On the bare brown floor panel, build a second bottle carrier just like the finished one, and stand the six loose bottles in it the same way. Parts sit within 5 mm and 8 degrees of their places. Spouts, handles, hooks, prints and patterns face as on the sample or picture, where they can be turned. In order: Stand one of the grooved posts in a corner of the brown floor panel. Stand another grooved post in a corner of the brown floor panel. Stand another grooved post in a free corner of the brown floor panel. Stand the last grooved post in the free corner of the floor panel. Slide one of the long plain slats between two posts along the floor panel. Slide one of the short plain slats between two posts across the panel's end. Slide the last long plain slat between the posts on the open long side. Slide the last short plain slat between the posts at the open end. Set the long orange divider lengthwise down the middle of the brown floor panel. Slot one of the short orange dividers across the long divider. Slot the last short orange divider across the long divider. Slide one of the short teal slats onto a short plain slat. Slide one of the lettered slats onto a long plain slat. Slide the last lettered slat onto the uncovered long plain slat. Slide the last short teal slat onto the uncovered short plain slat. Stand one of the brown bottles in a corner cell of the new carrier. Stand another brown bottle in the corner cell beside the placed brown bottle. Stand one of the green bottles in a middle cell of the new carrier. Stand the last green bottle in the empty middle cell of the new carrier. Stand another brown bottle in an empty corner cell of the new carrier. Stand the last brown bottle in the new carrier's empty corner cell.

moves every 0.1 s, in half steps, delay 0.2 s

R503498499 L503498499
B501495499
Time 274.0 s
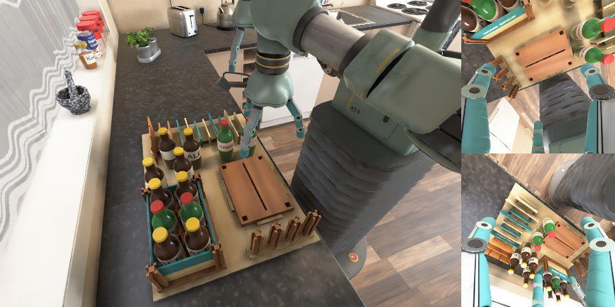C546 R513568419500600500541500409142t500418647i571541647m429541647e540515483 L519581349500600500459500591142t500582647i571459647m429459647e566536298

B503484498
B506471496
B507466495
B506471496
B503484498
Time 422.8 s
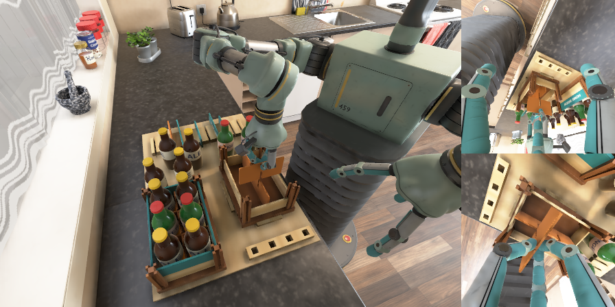C546 R520608349500600500468500595000t500490645i505504644m495504645e487556410 L566591307476594523474517405142t500582647i571459647m429460647e639564268

R500502506
R500506504
R501514503
R501522503
R501528503
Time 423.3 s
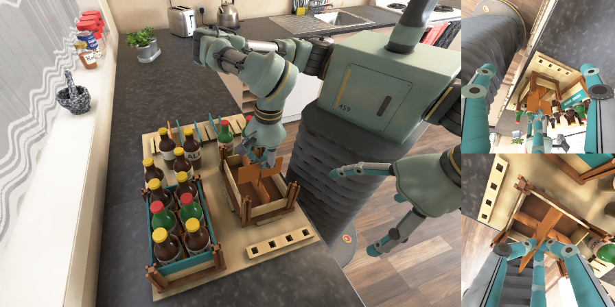C546 R520609350499600500467500595000t500490645i505504644m495504645e487556411 L566591307476594523474517405142t500582647i571459647m429460647e639564268

R501532503
R499536502
R499536502
R499534504
R500530504
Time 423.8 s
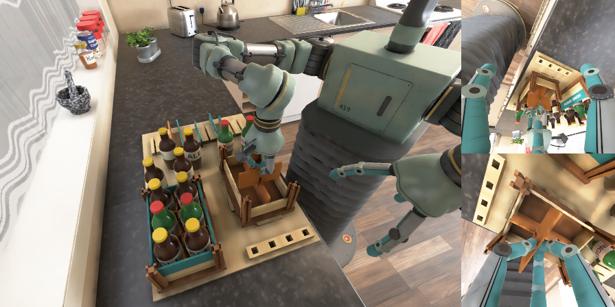C546 R520615349499600500467500595000t500490645i505504644m495504645e486560411 L566591307476594523474517405142t500582647i571459647m429460647e639564268

R500528504
R501526503
R501524503
hold
hold
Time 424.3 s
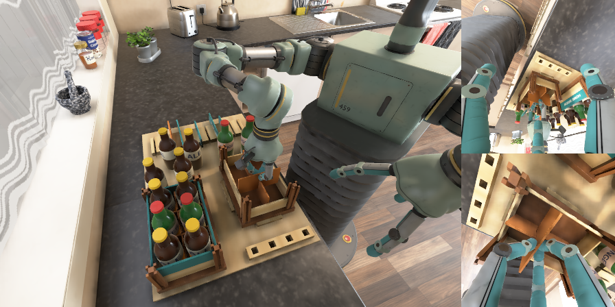C546 R520620349499600500467500594000t500490645i505504644m495504645e485564410 L566591307476594523474517405142t500582647i571459647m429460647e638564268

hold
hold
Rt500520488i477486481m524485480
Rt500507497i491495495m509494495
Rt500499500i501500500m499500500
Rt500498500i502501500m499501500
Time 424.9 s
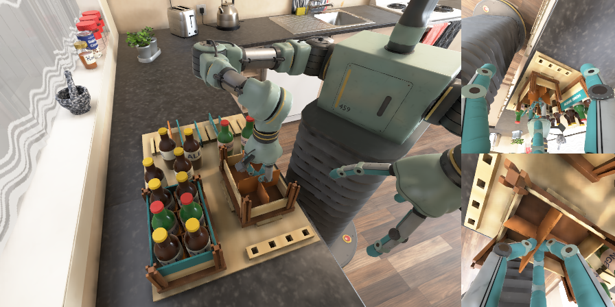C546 R520622349499600500467500594000t500489645i505505644m495504645e485565410 L566591307476594523474517405142t500582647i571459647m429460647e638564268

Rt500498499i502501499m498501499
R501500503t500497499i503502499m497502499
Rt500495500i506502501m493503500
Rt500495501i507502502m493503501
R501496503t500498501
